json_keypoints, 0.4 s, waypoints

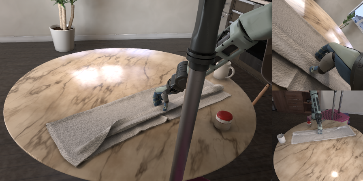R 509 458 761, -1 -3 -100, 38 92 -3, 39, tips 13 14 105, 18 65 105, 3 65 105, -11 65 103, -23 67 92. Camera -310 122 1337, 75 43 -50, 52 -85 5
{"arm": {"points": [510.0, 460.8, 880.7, 497.7, 430.6, 761.5, 520.0, 484.8, 759.9], "thumb": [12.6, 13.6, 104.7], "index": [17.5, 64.7, 105.1], "middle": [3.3, 64.7, 105.2], "ring": [-10.6, 65.1, 102.5], "little": [-23.2, 67.0, 92.1]}}

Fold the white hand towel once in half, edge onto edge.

{"arm": {"points": [508.0, 455.1, 878.5, 503.1, 442.8, 758.9, 510.8, 461.2, 758.3], "thumb": [16.0, 52.6, 90.8], "index": [17.5, 43.0, 100.0], "middle": [3.4, 51.8, 102.0], "ring": [-10.6, 56.7, 102.5], "little": [-23.2, 58.5, 92.1]}}
